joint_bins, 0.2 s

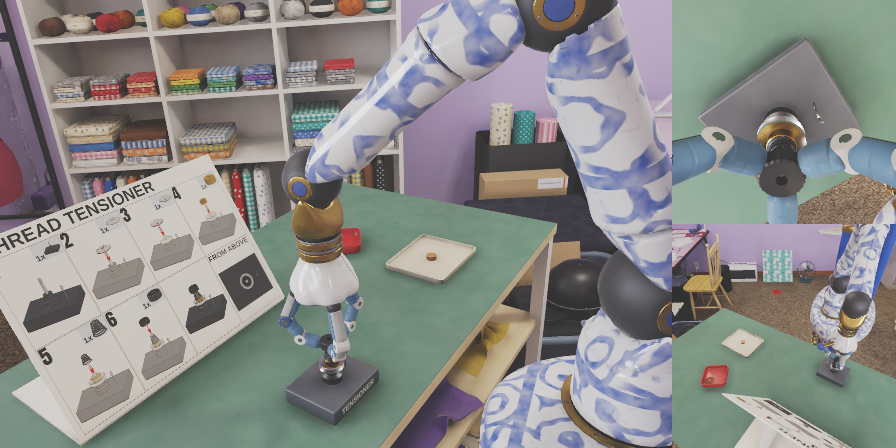R joints -27 17 -20 117 8 48 168, 439 64 80, -2 0 -100, -97 -25 2, 22, tips 0 -20 132, 15 9 132, -17 9 132. Torso joints 504. Base. Camera 125 623 565, 42 -81 -42, -90 -43 -7

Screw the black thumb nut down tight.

129 128 129 128 128 128 125 13 128 125 129 131 129 129 125 130 130 128 128 128 128
